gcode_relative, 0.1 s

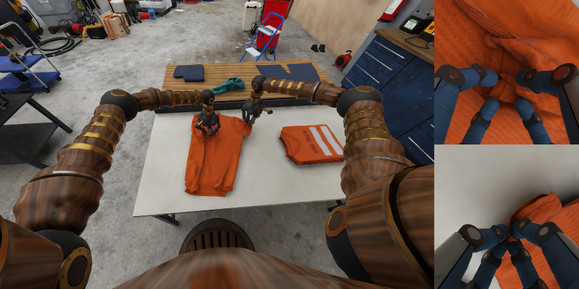R 784 -287 94, 0 0 -100, -3 100 0, 0, tips 0 -9 180, 14 2 180, -1 11 182, -12 4 180. L 765 -11 40, 0 0 -100, -3 100 0, 40, tips 0 30 179, 30 0 179, 0 -30 179, -30 0 179. Base. Head -5 55. Camera 111 -8 815, 57 -5 -82, -9 -100 0

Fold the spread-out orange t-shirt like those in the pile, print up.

T1 G91 G1 X0.0 Y0.0 Z0.0 A0.0 B0.0 C0.0 S0.0
T2 G91 G1 X0.1 Y-0.7 Z-4.7 A0.0 B0.0 C0.0 S39.8
